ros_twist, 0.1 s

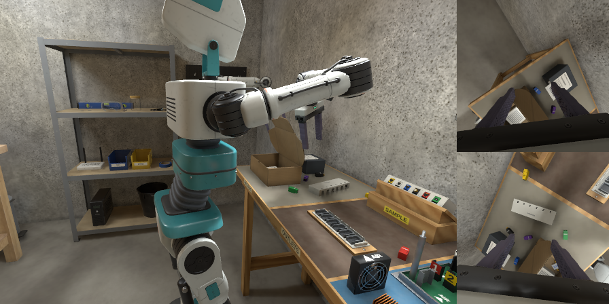R 508 -48 216, 29 7 -95, -93 -23 -30, 86. L 567 293 216, 26 -16 -95, 79 -53 30, 86. Base. Camera -200 -785 422, 39 88 -26, 92 -40 2

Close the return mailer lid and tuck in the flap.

right_twist: {linear: {x: -0.066, y: 0.066, z: -0.014}, angular: {x: -0.12, y: 0.15, z: -0.53}}
right_gripper: {position: 0.085}
left_twist: {linear: {x: -0.079, y: -0.036, z: -0.012}, angular: {x: 0.12, y: 0.11, z: 0.57}}
left_gripper: {position: 0.085}
cmd_vel: {linear: {x: 0.000, y: 0.000}, angular: {z: 0.00}}
